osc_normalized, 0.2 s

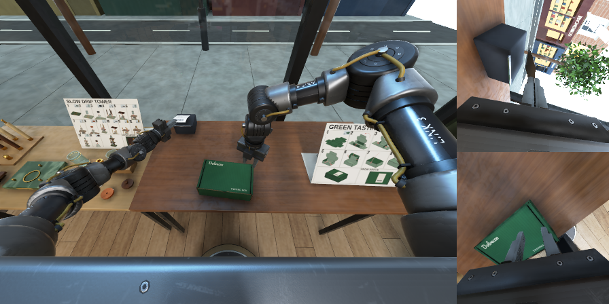R 489 -90 162, 0 0 -100, -54 -84 0, 34. L 781 302 133, 89 -43 -13, 14 -1 99, 0. Base. Head 0 52. Camera 126 0 696, 62 0 -79, 0 -100 0

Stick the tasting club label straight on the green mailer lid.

[0.000, 0.000, 0.000, 0.000, 0.000, 0.000, 0.38, 0.000, 0.000, 0.000, 0.000, 0.000, 0.000, 0.99, 0.000, 0.000, 0.000, 0.000, 0.000]
